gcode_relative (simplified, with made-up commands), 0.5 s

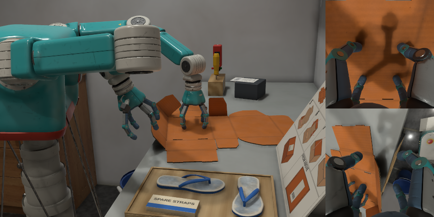R 356 -143 88, 41 2 -91, -54 81 -22, 85, tips 0 -49 123, 49 0 123, 0 49 123, -50 0 123. L 543 53 15, -1 0 -100, 81 59 -1, 86, tips 0 50 123, 50 0 123, 0 -49 123, -49 0 123. Base. Camera 310 -1129 447, 10 95 -30, 99 -12 -4

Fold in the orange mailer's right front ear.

T1 G91 G1 X18.6 Y-1.2 Z-23.9 A0.0 B0.0 C0.0 S85.3
T2 G91 G1 X0.0 Y0.0 Z0.0 A0.0 B0.0 C0.0 S84.7
T2 M100 (middle) 0.0 1.0 -0.2
T2 M100 (ring) -0.6 0.0 1.0
